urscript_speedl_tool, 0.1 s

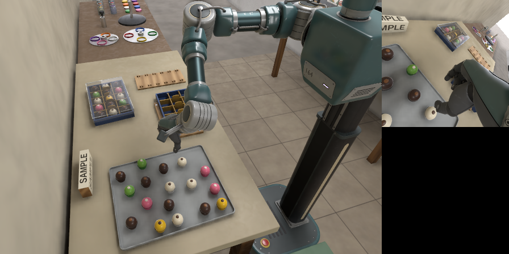R -66 602 568, -6 100 6, -64 -8 76, 32, tips 15 16 124, 15 82 125, 6 43 75, -10 40 66, -21 39 59. Base. Camera 1559, 0 68 73, 100 0 0

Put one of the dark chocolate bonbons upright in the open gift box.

speedl(in_tool([0.022, -0.007, 0.006, 0.04, -0.01, -0.29]), a=5)
rq_move(189)
set_thumb([0.004, -0.016, 0.000])
set_index([0.000, 0.000, 0.000])
set_middle([0.000, 0.000, 0.000])
set_ring([0.000, 0.000, 0.000])
set_little([0.000, 0.000, 0.000])
set_base([0.000, 0.000, 0.00])
